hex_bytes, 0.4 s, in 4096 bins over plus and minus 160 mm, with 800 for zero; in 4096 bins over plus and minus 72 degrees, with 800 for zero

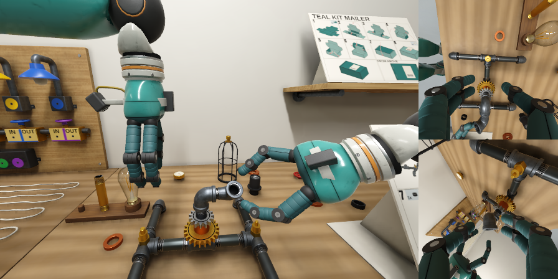R 70 152 250, -79 48 37, 5 66 -75, 46, tips 0 -32 145, 12 31 147, -12 30 146. L -99 121 256, 0 100 0, -9 0 100, 46, tips 0 32 145, 12 -31 146, -12 -31 147. Base. Head 14 15. Camera 314, 0 25 97, 100 0 0

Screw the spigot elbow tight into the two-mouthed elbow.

8047F893C80B7FF7EFA36800800800800800800800800800800800800800800800A31800800800800800800800800800800800800800800
